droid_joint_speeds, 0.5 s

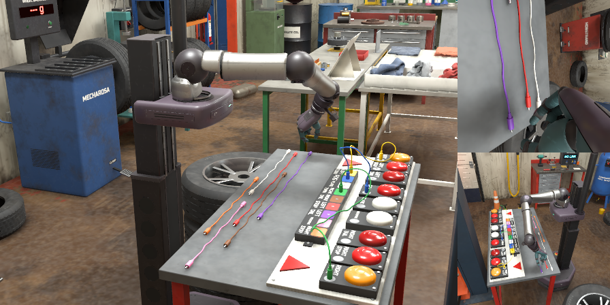R joints -11 90 65 75 132 -61 26, 356 451 80, 3 59 -81, -83 -44 -35, 12, tips 15 27 124, 15 66 125, 7 43 75, -10 40 66, -21 39 59. Torso joints 878. Base. Camera 877 -1640 764, -37 87 -33, 92 38 -2

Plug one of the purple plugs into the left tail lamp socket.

[0.16, 0.31, 0.10, -0.05, 0.18, 0.20, 0.00, 0.87, 0.000, 0.000, 0.000, 0.000, 0.000, 0.000, 0.000, 0.000, 0.000, 0.000, 0.000, 0.000, 0.000, 0.000, 0.000, 0.000, 0.000, 0.000, 0.000]
